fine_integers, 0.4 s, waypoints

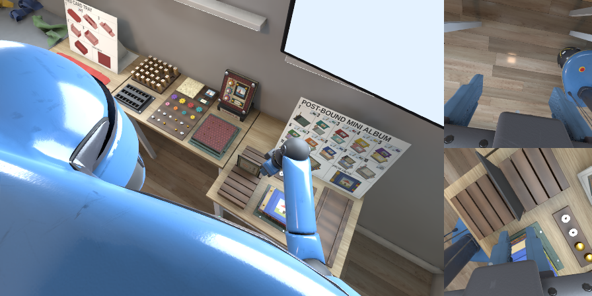R 439 60 185, 4 21 -98, 94 -35 -4, 23. L 258 698 200, 0 0 -100, 0 -100 0, 94. Base. Camera 85 35 938, 40 25 -88, 54 -84 0
43854,5968,18485,-24507,-16876,-2295,2277,25791,69792,20006,31413,2,-6,9400,0,0,0

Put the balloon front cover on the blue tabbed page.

45414,7668,19174,-20649,-20903,-2783,2278,25785,69787,20012,31414,1,-3,9400,7,1,1
